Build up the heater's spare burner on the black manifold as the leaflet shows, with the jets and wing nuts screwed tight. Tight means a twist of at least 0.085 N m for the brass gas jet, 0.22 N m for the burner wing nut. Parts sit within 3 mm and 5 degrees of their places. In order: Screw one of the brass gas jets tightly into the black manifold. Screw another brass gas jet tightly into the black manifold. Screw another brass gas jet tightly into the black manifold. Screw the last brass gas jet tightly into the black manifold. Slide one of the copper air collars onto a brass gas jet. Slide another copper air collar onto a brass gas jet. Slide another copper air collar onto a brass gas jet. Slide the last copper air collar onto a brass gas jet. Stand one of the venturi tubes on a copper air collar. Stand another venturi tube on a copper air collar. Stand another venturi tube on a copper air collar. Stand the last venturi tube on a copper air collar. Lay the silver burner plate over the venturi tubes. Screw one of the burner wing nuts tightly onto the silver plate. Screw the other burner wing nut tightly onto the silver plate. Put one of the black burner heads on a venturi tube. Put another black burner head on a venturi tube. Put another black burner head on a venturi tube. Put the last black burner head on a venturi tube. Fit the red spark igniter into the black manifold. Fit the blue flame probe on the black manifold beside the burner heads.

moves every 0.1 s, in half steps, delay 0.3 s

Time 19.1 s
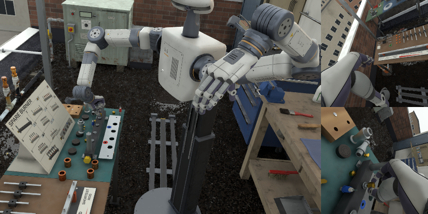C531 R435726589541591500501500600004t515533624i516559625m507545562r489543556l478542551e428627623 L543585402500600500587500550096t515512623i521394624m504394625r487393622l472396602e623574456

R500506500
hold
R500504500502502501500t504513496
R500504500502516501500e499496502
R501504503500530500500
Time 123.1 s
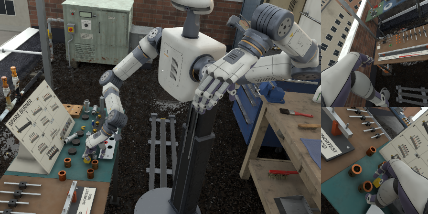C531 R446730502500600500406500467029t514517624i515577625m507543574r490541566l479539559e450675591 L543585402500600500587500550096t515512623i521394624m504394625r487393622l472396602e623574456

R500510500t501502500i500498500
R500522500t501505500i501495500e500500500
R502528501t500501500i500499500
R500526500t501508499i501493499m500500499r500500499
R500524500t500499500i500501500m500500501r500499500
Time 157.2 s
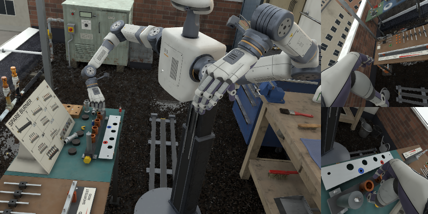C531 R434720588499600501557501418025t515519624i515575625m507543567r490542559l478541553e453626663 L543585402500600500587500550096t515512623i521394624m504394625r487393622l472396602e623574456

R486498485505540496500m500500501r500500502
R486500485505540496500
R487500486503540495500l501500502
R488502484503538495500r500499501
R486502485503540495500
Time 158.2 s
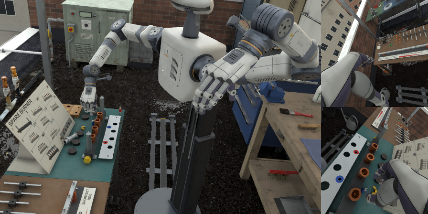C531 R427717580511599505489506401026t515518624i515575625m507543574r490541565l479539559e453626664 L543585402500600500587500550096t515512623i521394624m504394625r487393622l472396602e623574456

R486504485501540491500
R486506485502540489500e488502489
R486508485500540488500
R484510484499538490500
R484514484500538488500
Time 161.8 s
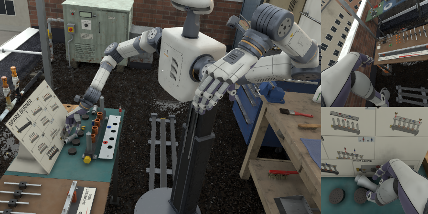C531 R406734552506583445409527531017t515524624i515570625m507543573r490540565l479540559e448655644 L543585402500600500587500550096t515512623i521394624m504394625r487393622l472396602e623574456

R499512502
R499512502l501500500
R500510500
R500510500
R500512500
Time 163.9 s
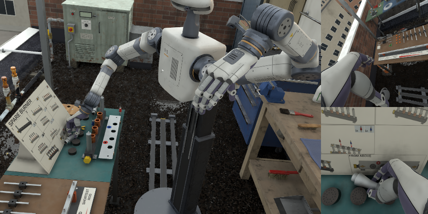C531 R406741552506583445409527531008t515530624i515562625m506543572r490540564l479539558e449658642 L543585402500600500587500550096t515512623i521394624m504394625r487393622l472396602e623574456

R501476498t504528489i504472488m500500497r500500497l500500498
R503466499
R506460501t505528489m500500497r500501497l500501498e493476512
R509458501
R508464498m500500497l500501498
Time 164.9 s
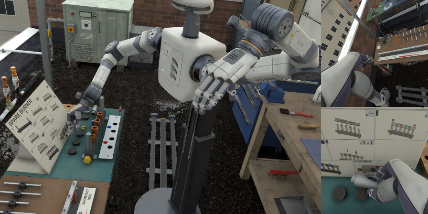C531 R408729552506583445409527531007t514531624i516562626m507544564r490541557l478541552e448652646 L543585402500600500587500550096t515512623i521394624m504394625r487393622l472396602e623574456

R502500489500494500500
R505502471498486499500
R509504448498476499500
R513506429497468501500
R516508417499462502500
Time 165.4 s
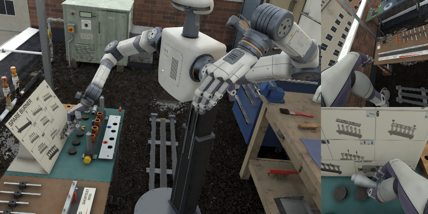C531 R408729552507583445409527530008t516531624i516562626m507545563r490543556l478542551e447652645 L543585402500600500587500550096t515512623i521394624m504394625r487393622l472396602e623574456

R518506413499460502500e474510441
R519506411497460501500e471504435
R516508412497462501500
R516510412498462499500
R516512412498460499500
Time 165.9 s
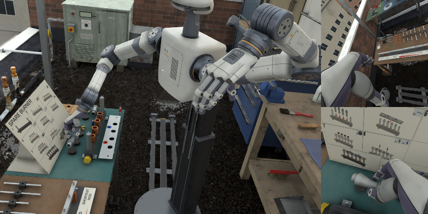C531 R412730533523583449404527502008t516531624i516562626m507545563r490543556l478542551e443656634 L543585402500600500587500550096t515512623i521394624m504394625r487393622l472396602e623574456

R515516414497460501500
R516520417497462501500
R514518427498466499500e486492420
R511514441498474499500e490492432
R507510465497484501500e497496457
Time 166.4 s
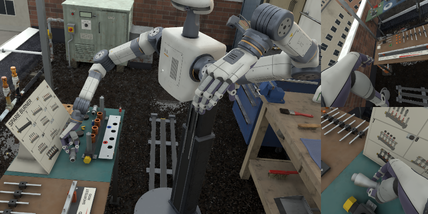C531 R417734510540582458410527467008t516531624i516562626m507545563r490543556l478542551e437657614 L543585402500600500587500550096t515512623i521394624m504394625r487393622l472396602e623574456

R504510486e502502480
R501508498500498500500
R501512503
R500512500
R500514500
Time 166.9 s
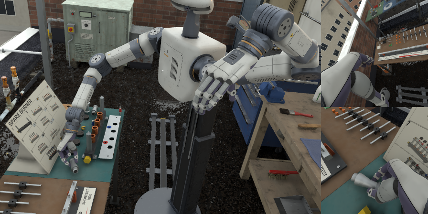C531 R420737498548581466418527449008t516531624i516562626m507545563r490543556l478542551e435656599 L543585401500600500587500550096t515512623i521394624m504394625r487393622l472396602e623574456

R498512499
R500510500
hold
hold
hold
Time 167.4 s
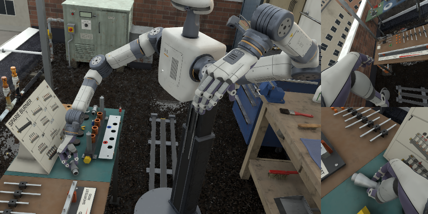C531 R420741498548581466418527449008t516531624i516562626m507545563r490543556l478542551e436657598 L543585401500600500587500550096t515512623i521394624m504394625r487393622l472396602e623574456

hold
Rt502514496i502485495
R500498500t499500500i500499500
R500496500t500498500i500502500
R500490500t500496500i500504500
R500474500t500492499i500509499m500500502r500499502l500499501
R500458500t500493500i500509499m500497504r501496503l500500503
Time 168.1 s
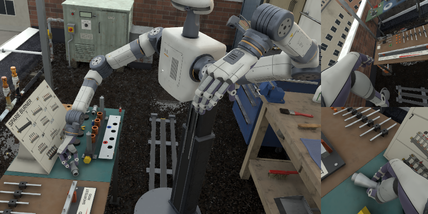C531 R420741498548581466418527449009t516530624i515563626m507545563r490543556l478542551e436658598 L543585402500600500587500550096t515512623i521394624m504394625r487393622l472396602e623574456

R499452502i500505500m500498507r500499505l500499504
R500458500t500499500m500499507r500499503
R500474500t499500500m500501506r500501505l501498505
R500490500m500501504l501498503
Rr500501503l501499503
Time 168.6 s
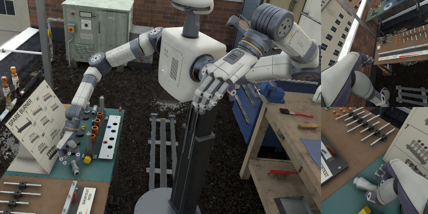C531 R420733498548581466418527449021t516521624i515573625m507542567r490540559l478541554e434655601 L543585402500600500587500550096t515512623i521394624m504394625r487393622l472396602e623574456

Rt500501500r500500502
R501500498502500501500t500499500i499501500
R503500495506500506500r500499501
R508500491512498511500i500501500r500499501
R511498485519498520500
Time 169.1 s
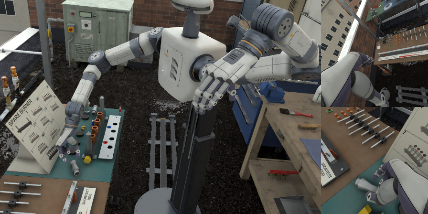C531 R420730498548581466418527449021t515521624i515572626m507543574r490541564l479539559e433653602 L543585402500600500587500550096t515512623i521394624m504394625r487393622l472396602e623574456

R514498480523498525500e496488459
R516498477526498527500
R513498477526498527500
R515500478526498527500
R515500478526498527500
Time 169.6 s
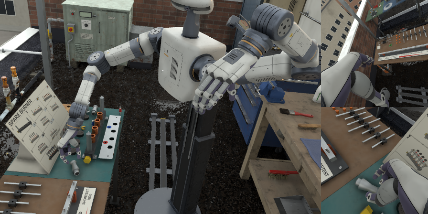C531 R422730496538590477416523451023t515520624i515574626m507543574r490540566l479539559e433652596 L543585402500600500587500550096t515512623i521394624m504394625r487393622l472396602e623574456

R516500479526498527500
R515500481526498527500
R515502481526498527500e519492428
R514502480528498528500
R514502480527498525500
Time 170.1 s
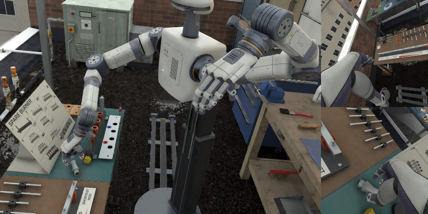C531 R425730491515599500412513454023t515520624i515574626m507543574r490540566l479539559e435651581 L543585402500600500587500550096t515512623i521394624m504394625r487393622l472396602e623574456

R514502480526498524500
R511502485520498521500
R509502489514500515500
R505500496509500508500
hold
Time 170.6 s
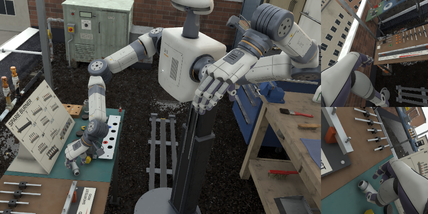C531 R427731487491597524411503455023t515520624i515574626m507543574r490540566l479539559e442650563 L543585402500600500587500550096t515512623i521394624m504394625r487393622l472396602e623574456

hold
hold
R498516499t500503500i500496499
R498530499t501508499i501491498m500500499r500500498l500500499
R500536500t500503500i500496500m499500500r499500500l500500501e520534502
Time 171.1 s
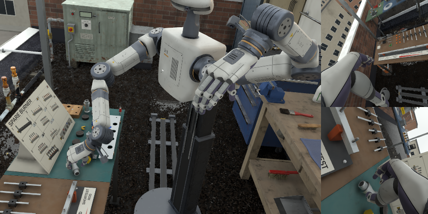C531 R428731486484594531411500454023t515520624i515574626m507543574r490540566l479539559e445650557 L543585402500600500587500550096t515512623i521394624m504394625r487393622l472396602e623574456

R500534500t500499500i499502500m499500501r500500501l500500501e521540507
R500532500i499504501m500500501e521534507
R500522500e516522504
R500512500
hold
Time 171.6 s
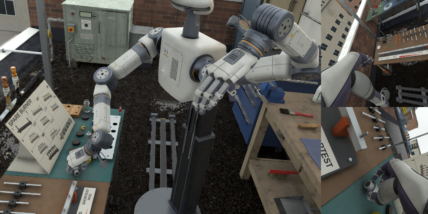C531 R428738486485594531411501454018t515524624i515570625m506543574r490540566l478539560e449656557 L543585402500600500587500550096t515512623i521394624m504394625r487393622l472396602e623574456

hold
hold
Rt500505500i500494500
hold
Ri500494500
Rt500504500i500494500
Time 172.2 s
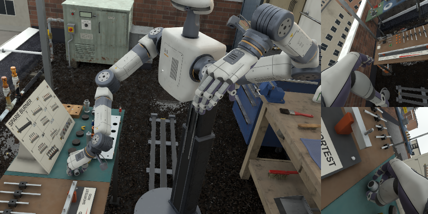C531 R428741486485594531411500454020t515523624i515571626m506543574r490540566l478539560e451659558 L543585402500600500587500550096t515512623i521394624m504394625r487393622l472396602e623574456

Ri501494500
Rt500501500i500497499
Rt500505499i501494498m500500498r500500498l501500498
Rm500500497r500500497l501500497
R499496502t501507498i501493498m500500497r500500497
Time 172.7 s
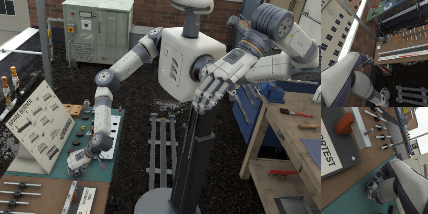C531 R428741486484594531411500454011t515527625i515564626m507543574r490540566l478539560e451659558 L543585402500600500587500550096t515512623i521394624m504394625r487393622l472396602e623574456

R498488503m500500497r500500497l500500497
R495474509m500500497r500500497
R493464517i501494499m500500497r500500497l500501498
R488456525
R482452536500500500500t500506499m500501498r500501498l500501499
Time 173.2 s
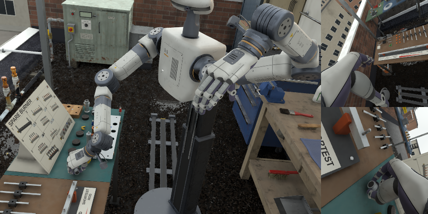C531 R428739486485594531411500454011t515527624i515563625m507544570r490540562l479539556e450659558 L543585402500600500587500550096t515512623i521394624m504394625r487393622l472396602e623574456

R482448531
R490446517e471470523
R497436512498500499500e471464523
R497420521493498496500e462460543
R494416543489494491500e453460577
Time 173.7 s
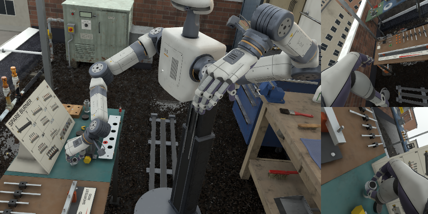C531 R424727493484594530411500454011t515527624i516563626m507545567r490541559l478540554e442654567 L543585402500600500587500550096t515512623i521394624m504394625r487393622l472396602e623574456

R487420566482490487500e452462608
R483436585477488484500e458466637
R485450595475486483500e472470653
R496460599473486482500e491474661
R512468599472486484500e510478660
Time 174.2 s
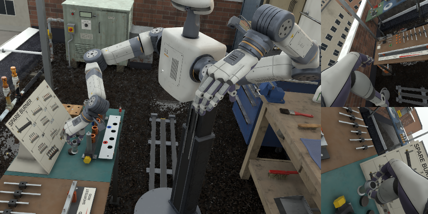C531 R422707503489597519414500450011t515527624i516563626m507545567r490541559l478540554e431644583 L543585401500600500587500550096t515512623i521394624m504394625r487393622l472396602e623574456

R533482595472488484500e526484648
R550500586474490481500e537490632
R553510568479492481500e539496605
R546514549484492484500e533496574
R532512528490494490500e521496544
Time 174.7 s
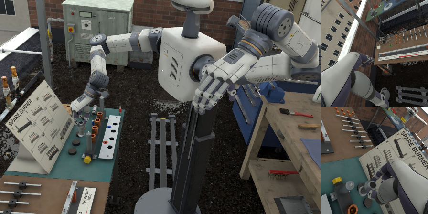C531 R426699528503600494420499440011t515527624i516563626m507545567r490541559l478540554e430638624 L543585402500600500587500550096t515512623i521394624m504394625r487393622l472396602e623574456

R515508511
hold
hold
Rt501507499r499501500l500500499
R497500501502500504500
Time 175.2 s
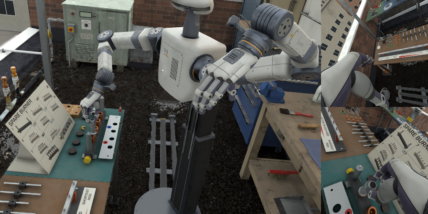C531 R435702536513598484423500436011t515527624i516563626m507545567r490541559l478540554e437637641 L543585402500600500587500550096t515512623i521394624m504394625r487393622l472396602e623574455

R496500500506500510500
R497500498507500511500
R499500497505500507500
hold
hold
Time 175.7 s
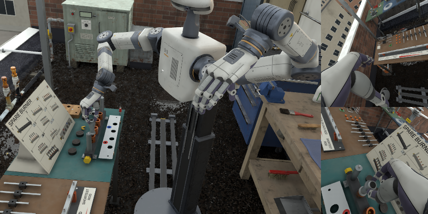C531 R435702536509599487423498436011t515528625i516563626m507545567r490542559l478540553e437637640 L543585402500600500587500550096t515512623i521394624m504394625r487393622l472396602e623574456

hold
hold
hold
R499504502
R501510503
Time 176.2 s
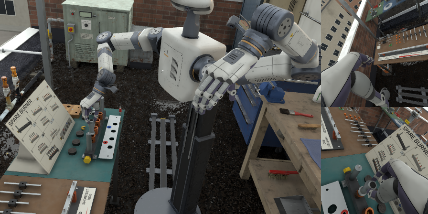C531 R434702536507599488423497436011t515528625i516563626m507545567r490542559l478540553e436638639 L543585402500600500587500550096t515512623i521394624m504394625r487393622l472396602e623574456

R501512503
R502510501
R500510500
R500510500
R500510500
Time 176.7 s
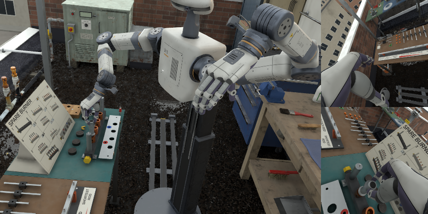C531 R434704537507599488423497436011t515528625i516563626m507545567r490542559l478540553e437638639 L543585402500600500587500550096t515512623i521394624m504394625r487393622l472396602e623574456

R500510500
Rt502506498i500494498
R500500500
hold
hold
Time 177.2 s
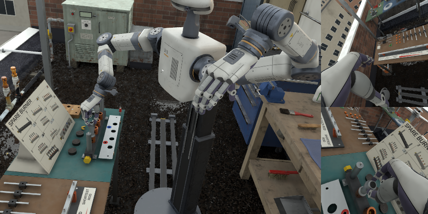C531 R434706536507599488423497436011t516528625i516563626m507545567r490542559l478540553e437640639 L543585402500600500587500550096t515512623i521394624m504394625r487393622l472396602e623574456

hold
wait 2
R502498501t500506499i501495499
Rt500503500i500498500
R500496500t500499500i500501500
R500490500t500497500i500502500
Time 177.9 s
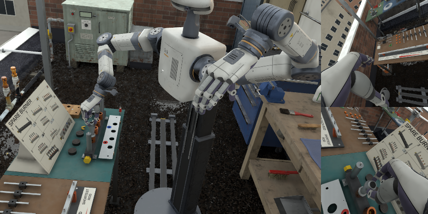C531 R435706536507599488423497436011t517527624i515563626m507545567r490542559l478540553e437640639 L543585402500600500587500550096t515512623i521394624m504394625r487393622l472396602e623574456

R500474500t500495500i500504500
R497458505t500492500i500510500m500500502r500500502l500500502
R490448529502494501500t499496500i500508500l500500503
R481448558503488502500m500501503l500500503
R473468584503482502500m499499505r500500502
R469496595503478499500l500500502
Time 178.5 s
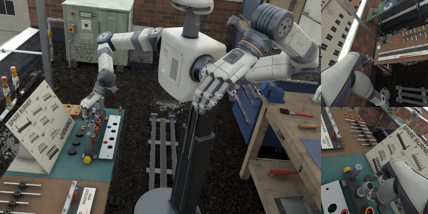C531 R434701537507599488423497436019t516522624i515569626m507545567r490542560l478540554e437637640 L543585402500600500587500550096t515512623i521394624m504394625r487393622l472396602e623574456

R467518598504476500500m500499503r500500502
R465528597503476502500m500500502r500500502
R467530594503476502500l501500501
R469532595505474503500
R469530595504474505500r500499501
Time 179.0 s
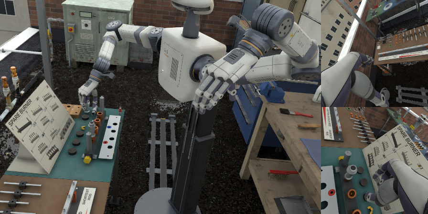C531 R428696558507599492435499424023t515520624i515574626m506543573r490542563l478540557e448625660 L543585402500600500587500550096t515512623i521394624m504394625r487393622l472396602e623574456

R469530595504476505500l500499501
R469532598504476505500r500499501
R472534597504474505500r500499501
R473536595502474504500l501500501
R475538592501476503500
